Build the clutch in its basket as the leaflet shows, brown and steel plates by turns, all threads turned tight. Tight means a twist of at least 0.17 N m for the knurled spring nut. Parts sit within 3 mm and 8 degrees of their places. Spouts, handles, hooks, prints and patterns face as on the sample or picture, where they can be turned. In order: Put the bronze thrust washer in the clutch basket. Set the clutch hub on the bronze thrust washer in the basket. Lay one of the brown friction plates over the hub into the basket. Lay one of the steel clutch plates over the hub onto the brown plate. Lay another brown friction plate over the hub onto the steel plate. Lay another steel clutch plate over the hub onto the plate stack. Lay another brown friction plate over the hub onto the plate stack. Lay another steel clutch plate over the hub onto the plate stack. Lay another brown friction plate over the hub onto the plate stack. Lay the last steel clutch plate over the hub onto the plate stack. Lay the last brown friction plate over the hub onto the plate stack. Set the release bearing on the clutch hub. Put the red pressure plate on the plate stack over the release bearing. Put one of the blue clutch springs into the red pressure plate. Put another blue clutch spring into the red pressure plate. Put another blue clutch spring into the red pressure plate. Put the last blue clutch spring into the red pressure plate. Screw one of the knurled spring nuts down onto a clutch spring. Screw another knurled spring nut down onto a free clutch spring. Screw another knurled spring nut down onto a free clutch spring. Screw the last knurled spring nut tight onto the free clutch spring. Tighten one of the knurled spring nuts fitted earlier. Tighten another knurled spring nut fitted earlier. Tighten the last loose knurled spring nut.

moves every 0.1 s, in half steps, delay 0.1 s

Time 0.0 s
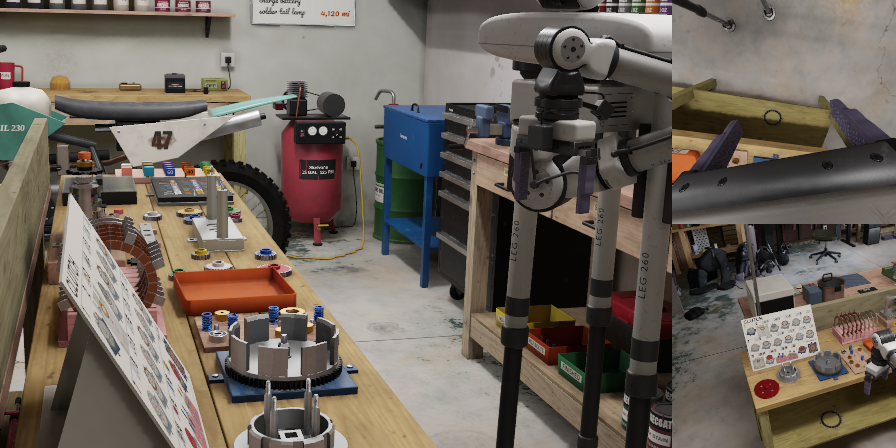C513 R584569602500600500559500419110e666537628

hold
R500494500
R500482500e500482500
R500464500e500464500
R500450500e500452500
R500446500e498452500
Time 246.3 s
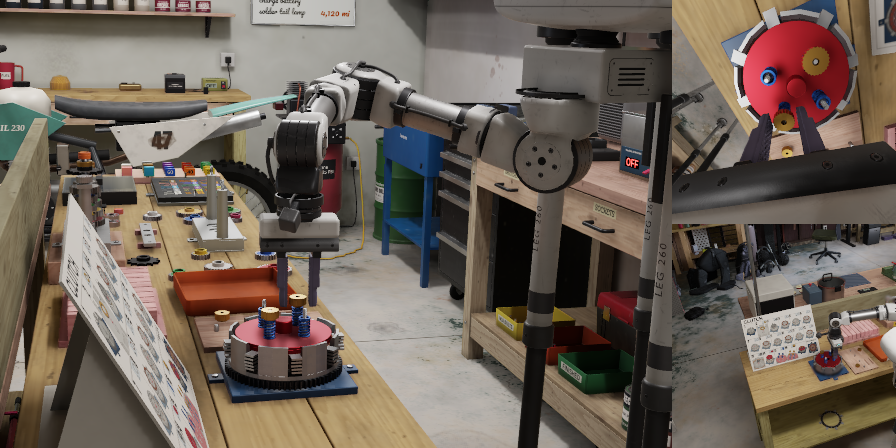C513 R489604580501600500401501489031e510533667

R500500500
hold
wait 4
R500500500500454500500
R500500500500408500500e496518501
R500500500500384500500
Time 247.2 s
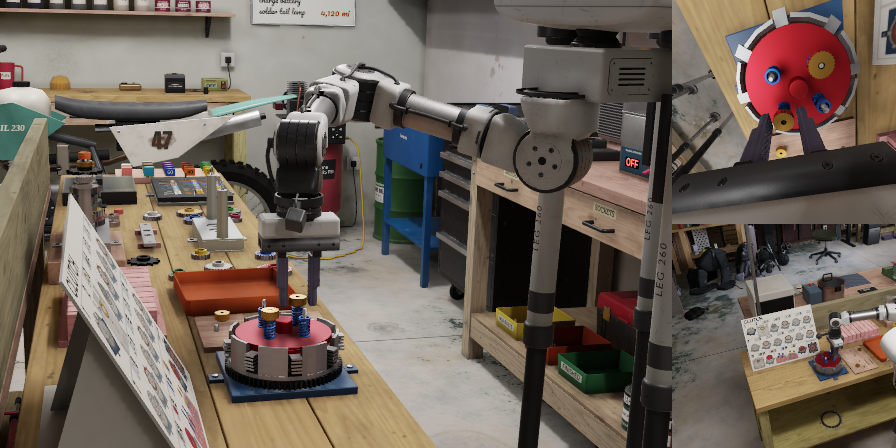C513 R489604580500600500405501470031e510534668

R500500500500382500500e499514504
R500500500500380500500
R500498500500380500500
R500500500500382500500e496520501
R500502500500382500500
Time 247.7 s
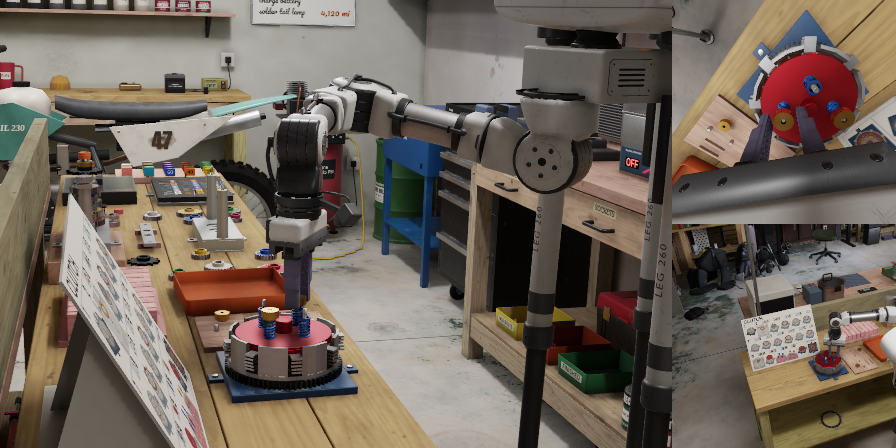C513 R489604580500600500477500403031e509539668

R500500500500382500500e498512500
R500500500500382500500
R500500500500382500500e498514498
R500500500500380500500
R500500500500380500500e497514496
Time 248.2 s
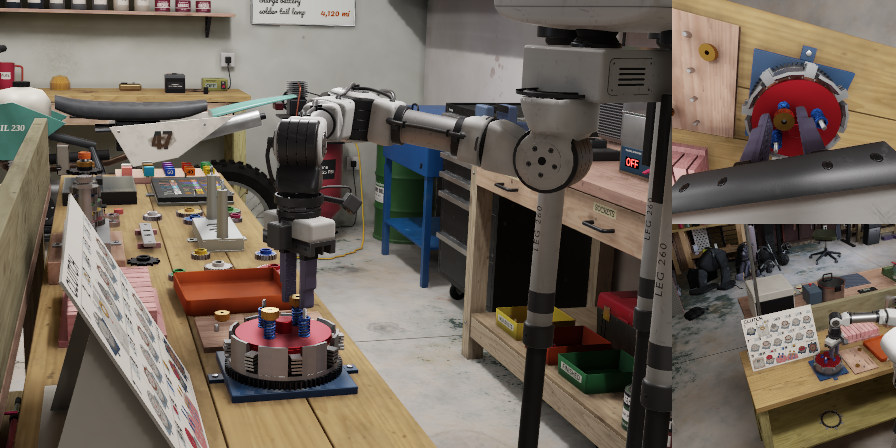C513 R489604580501600500572500430031e508543669

R500500500500382500500e498512498
R500500500500382500500
R500500500500382500500e500508502
R500502500500380500500
R500500500500380500500e500506502
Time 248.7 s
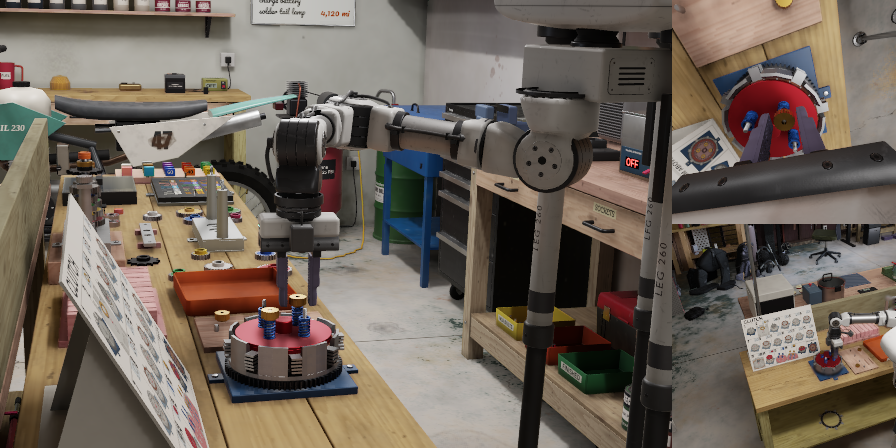C513 R489604580501600500597499526031e508547669

R500498500500382500500
R500500500500382500500e498510498
R500502500500382500500
R500500500498380500500e500506498
R500500500500382500500
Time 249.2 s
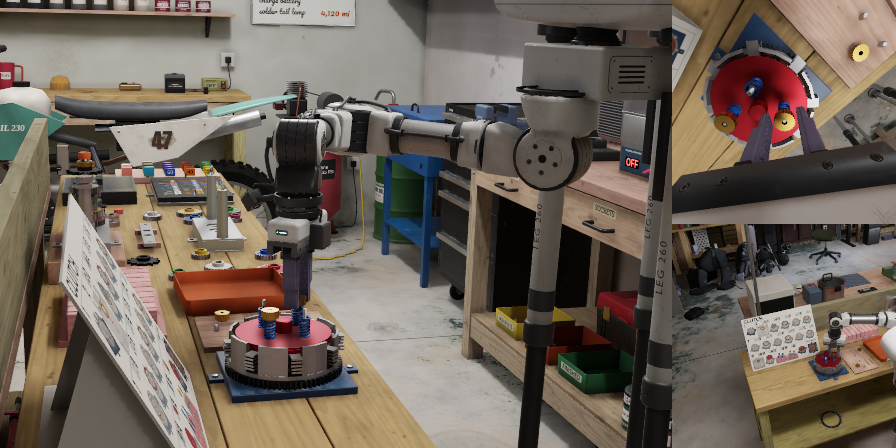C513 R489604580501600501527499596031e508549668

R500498500500382500500e500504502
R500500500500382500500
R500502500498380500500e500508500
R500500500498380500500
R500500500500388500500e500502502
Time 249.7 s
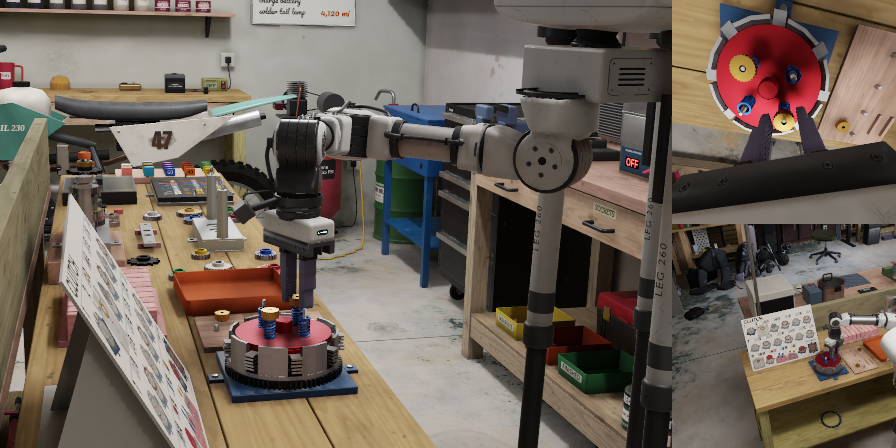C513 R489604580501600500431500572031e508552668

R500502500500428500500
R500500500500470500500
hold
R500500500500500500469
hold
hold
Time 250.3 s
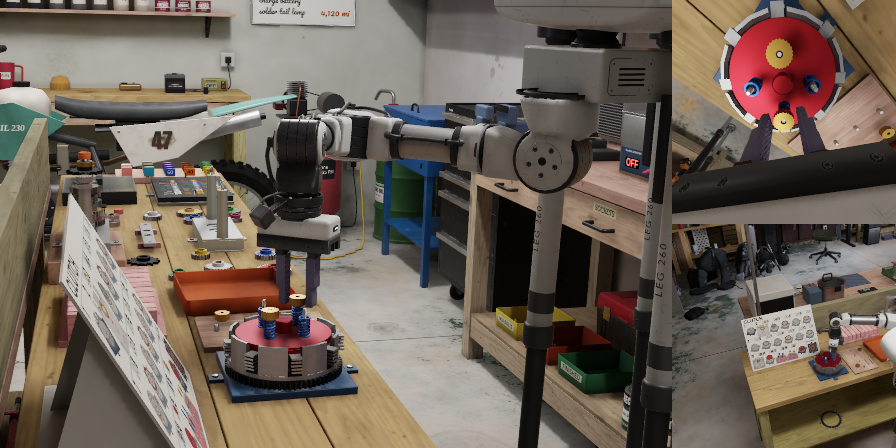C513 R489604580501600500407500536031e508552669

hold
hold
hold
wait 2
R500500500500546500500
R500500500500592500500e500496498
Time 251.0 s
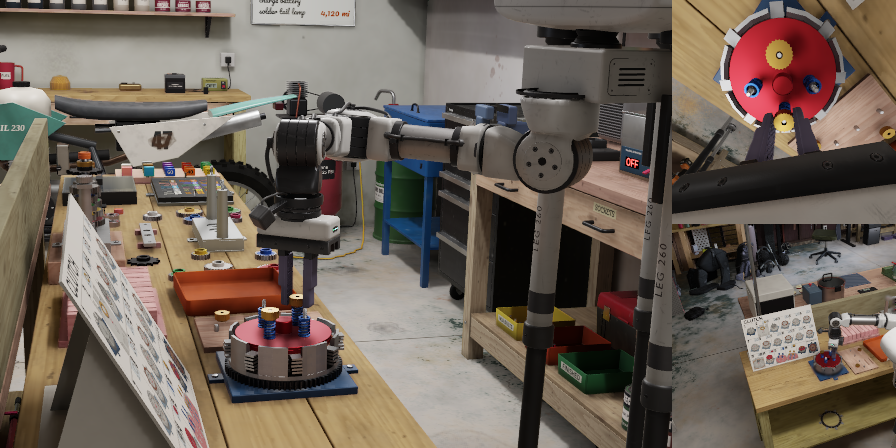C513 R489604580501600500407501537023e508552668

R500500500500618500500
R500500500500618500500e502488500
R500500500502618500500
R500500500502618500500
R500500500500620500500e500488500
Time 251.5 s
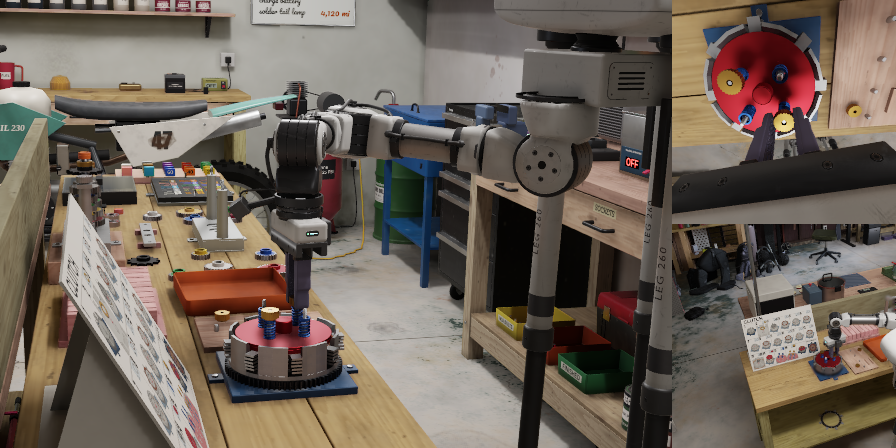C513 R489604580501600500473500596023e508551669

R500500500500620500500
R500500500502620500500e500484500
R500500500502618500500
R500500500500618498500e502486498
R500500500500618500500
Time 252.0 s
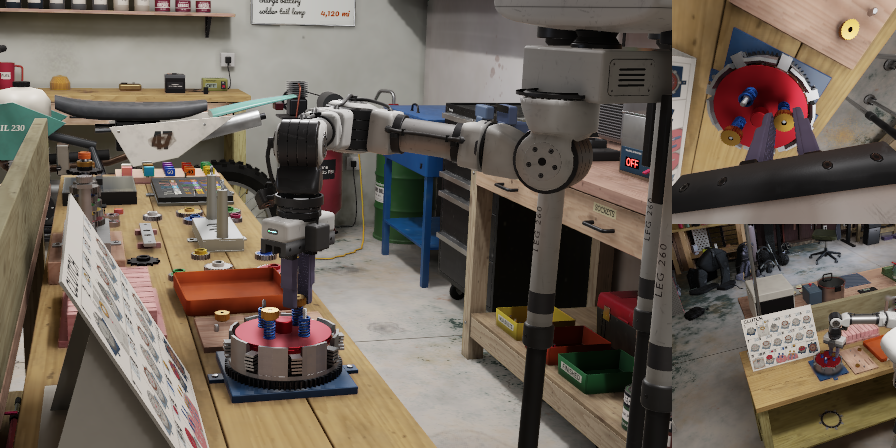C513 R489604580500600500569500572023e508548669

R500500500500620500500
R500500498502620498500e500486500
R500500498500620498500
R500500498500618500500
R500500498500618500500e502486502
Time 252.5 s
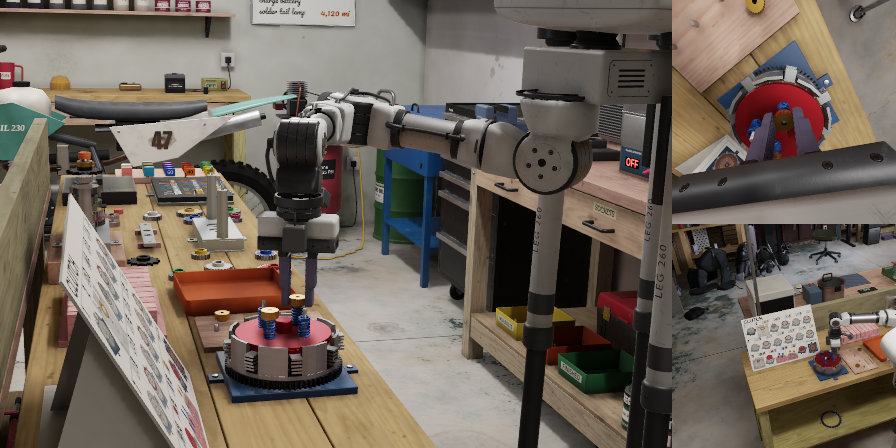C513 R489604580501600501597500477023e508545669

R498500498500618498500
R498500500500620500500
R500500500500620500500e502482500
R500500500500620500500
R498500498500618500500
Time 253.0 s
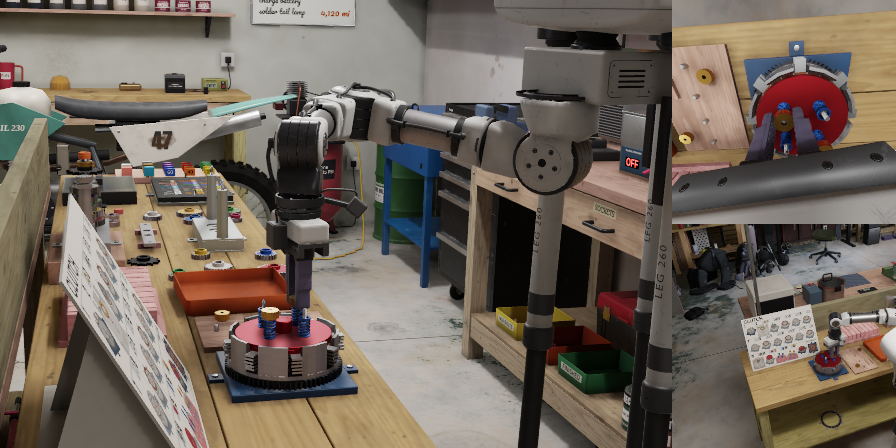C513 R489604580500600500530500405023e509542668

R498500498500618500500e502484498
R498500500500618500500
R498500500500620500500e504476497
R498500500500620500500
R500500500500620500500e503478493
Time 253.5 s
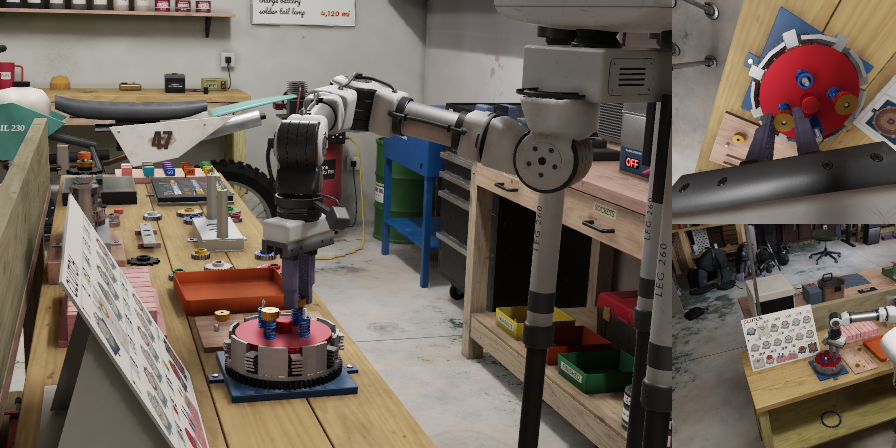C513 R489604580500600500433501425023e509538668

R500500500500612500510
R500500500500572500508
R500500500500530500500
hold
hold
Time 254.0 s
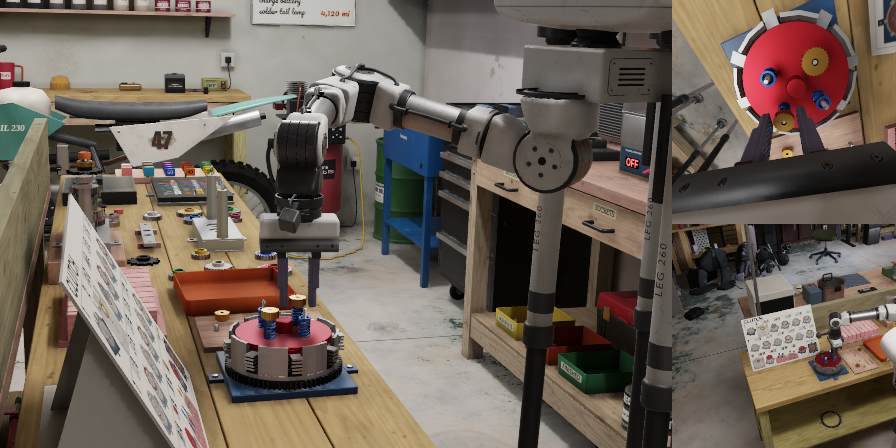C513 R489604580500600500400500490033e510534668

hold
hold
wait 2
R500500500500454500500e500502500
R500500500500408500500
R500500500500382500500e496520501
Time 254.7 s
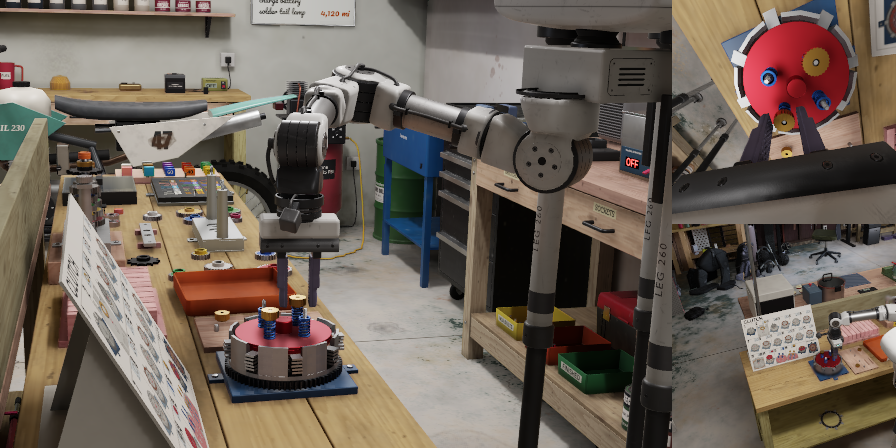C513 R489604580500600500402500481031e510534668

R500500500500382500500
R498500500500380500500e496520501
R500500500500380500500
R500500500500380500500e498514500
R500500502500382500500
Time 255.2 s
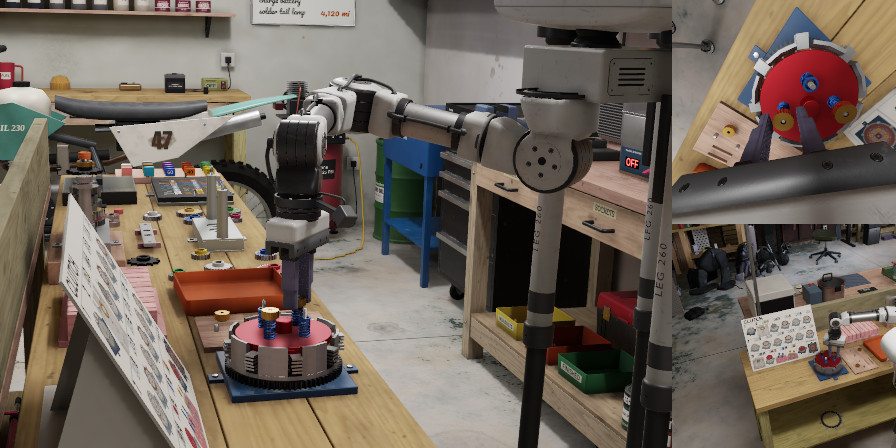C513 R489604580500600500467500406031e509540668

R500500500500382500500e498512500
R500500500500382500500
R500500500500380500500e498512498
R500500500500380500500
R500500500500382500500e498514498
